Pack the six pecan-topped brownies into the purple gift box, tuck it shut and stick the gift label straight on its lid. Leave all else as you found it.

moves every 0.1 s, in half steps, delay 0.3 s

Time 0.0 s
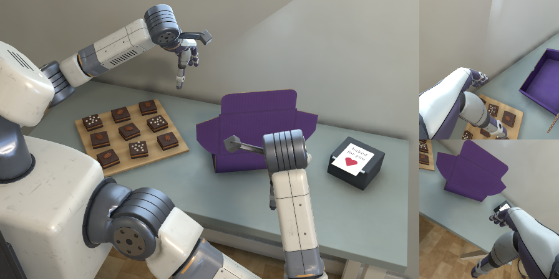C541 R535688428500600500531500595096t515488623i521606624m504606625r487607622l472604602e538700350 L482678525500600500469500405096t515512623i521394624m504394625r487393622l472396602e399665492

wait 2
Li501500500r500511501l500502501
Li502500500m501500500r500542494l502524507
Li502500500m502500500r502563467l506554496
Lr503549448l507560468
Lr502521458l505537455
Ll501510466
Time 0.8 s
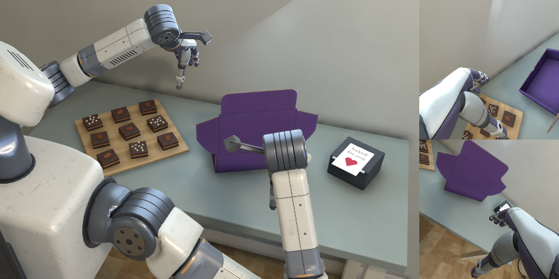C541 R535688428500600500531500595096t515488623i521606624m504606625r487607622l472604602e538700350 L482678525500600500469500405096t515512623i523395624m505394625r487425619l473413608e399665492

hold
Lr500500498l500498495
L500482500r500500498l500499497e496480502
L500454500r500500498l501500498e496446502
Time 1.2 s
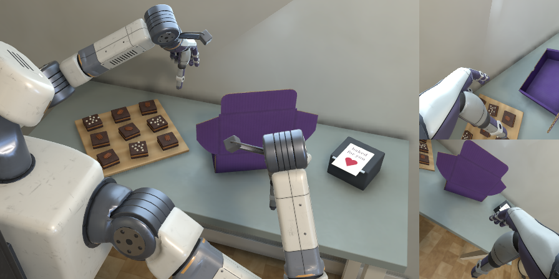C541 R535688428500600500531500595096t515488623i521606624m504606625r487607622l472604602e538700350 L482678525500600500469500405096t515512623i523394624m506394625r490460570l478462564e399665492

L500428500r500500498l501500499e494416501
L500422500e494412495
L500438500e495430493
L500468500r500499499
